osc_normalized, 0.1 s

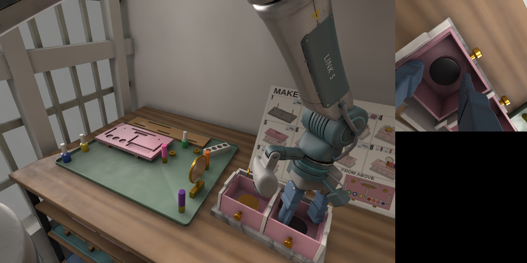R 524 -356 74, -7 7 -100, -60 79 10, 59. Base. Camera 117 -345 483, 75 44 -49, 52 -85 4

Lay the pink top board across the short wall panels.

[0.030, 0.049, 0.101, 0.009, 0.007, 0.028, 0.24, 0.000, 0.000, 0.000]
